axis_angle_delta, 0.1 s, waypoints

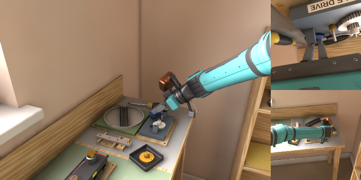R 545 -524 51, 75 -3 -66, 4 100 0, 12. Camera 338 214 494, 34 -84 -42, -93 -37 -1

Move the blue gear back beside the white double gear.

position: -0.1 0.3 3.0; rotation: 0.51 0.86 -0.03 0.7; gripper: 0.7
